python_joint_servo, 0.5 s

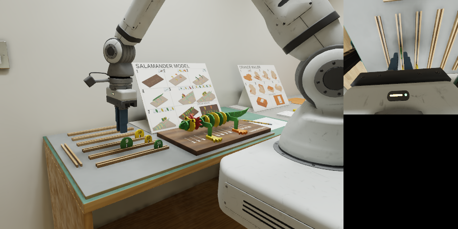R joints -27 33 110 0 37 -62, 510 227 85, 0 0 -100, 100 -2 0, 14. Torso joints 546. Base. Camera -97 521 293, 76 -61 -24, -62 -78 2
arm.servo_j([-0.468, 0.574, 1.919, 0.000, 0.643, -1.083])
arm.gripper.move(0.014)
torso.move(0.546)
base.move(0.000, 0.000, 0.000)

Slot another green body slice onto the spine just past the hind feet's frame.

arm.servo_j([-0.466, 0.593, 1.925, 0.004, 0.616, -1.084])
